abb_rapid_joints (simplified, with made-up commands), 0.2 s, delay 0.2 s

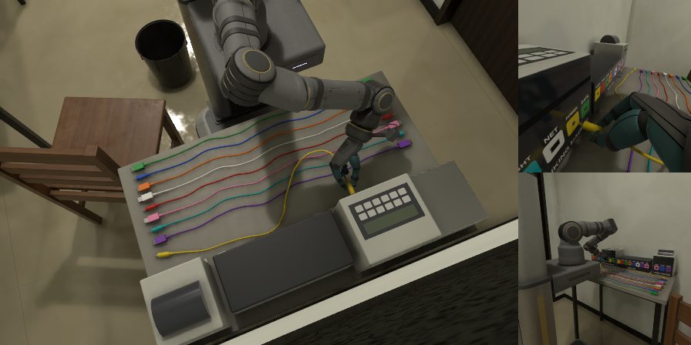R joints 21 79 64 108 57 -101 13, 510 97 56, 65 -1 -76, -1 -100 0, 1, tips 15 29 105, 14 49 106, 5 38 53. Torso joints 575. Base. Camera 732 -175 974, -34 9 -94, 37 93 -5
MoveAbsJ [21.3,78.6,64.1,107.8,57.1,-101.1,13.2], v10, fine, tool0;
g_MoveTo 1.4;
Set_thumb [15.3,29.4,104.7];
Set_index [14.0,48.8,105.7];
Set_middle [5.5,38.2,52.9];
Set_torso [575.2];
Set_base [0.0,0.0,0.0];

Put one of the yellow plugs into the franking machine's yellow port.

MoveAbsJ [21.0,79.0,63.4,106.2,56.5,-99.4,11.7], v40, fine, tool0;
g_MoveTo 0.1;
Set_thumb [15.8,39.1,101.6];
Set_index [15.2,39.5,102.5];
Set_middle [5.5,37.7,53.2];
Set_base [-0.1,0.1,0.0];
